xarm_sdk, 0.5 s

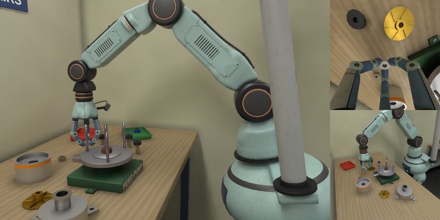R 522 27 58, -1 0 -100, -50 87 1, 17, tips 0 -17 146, 15 8 145, -14 8 146. Base. Camera 26 799 356, 25 -95 -20, -97 -26 0
arm.set_servo_cartesian([522.3, 27.1, 57.6, 179.6, -0.2, -150.0])
arm.set_gripper_position(101)
arm.move_thumb(0.0, -16.9, 145.7)
arm.move_index(14.6, 8.2, 145.3)
arm.move_middle(-13.8, 7.5, 145.8)
base.move(0.0, 0.0, 0.0)

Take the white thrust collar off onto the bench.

arm.set_servo_cartesian([529.9, 21.4, 16.0, 179.9, 0.1, -150.0])
arm.set_gripper_position(15)
arm.move_thumb(0.0, -3.6, 139.4)
arm.move_index(-1.9, -1.4, 135.6)
arm.move_middle(2.5, -3.1, 135.8)
base.move(-0.2, 0.1, 0.0)
